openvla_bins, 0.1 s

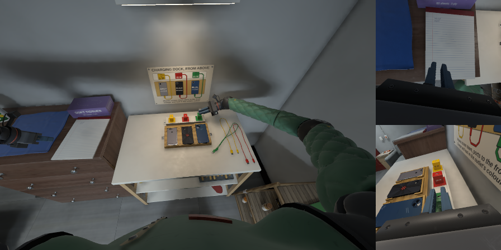R 93 -95 1008, -92 31 23, -10 -77 64, 13. L -668 67 649, 8 20 98, 99 12 -11, 13. Base. Head -6 50. Camera 1611, 0 -64 -77

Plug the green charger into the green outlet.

128 130 130 128 128 128 29 128 128 128 128 128 128 29 128 128 128 128 128
